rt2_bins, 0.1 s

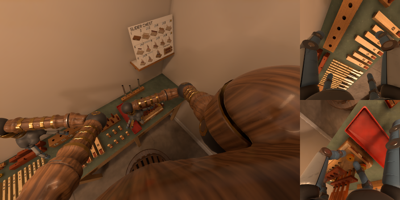R 481 -109 848, 5 -28 -96, 98 18 0, 39, tips 0 -31 179, 144 0 159, 0 28 179, -146 0 158. L 536 542 980, 0 0 -100, 0 -100 0, 195, tips 0 110 179, 110 0 179, 0 -110 179, -110 0 179. Base. Head -25 56. Camera 102 -30 1716, 50 -24 -83, -42 -91 0

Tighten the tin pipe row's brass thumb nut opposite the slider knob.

0 128 128 127 128 128 128 208 128 128 128 128 128 128 128 130 129 128 127 128 128 128 128 128 128 128 0 128 128 128 128 128 128 128 128 128 128 128 128 128 128 128 128 128
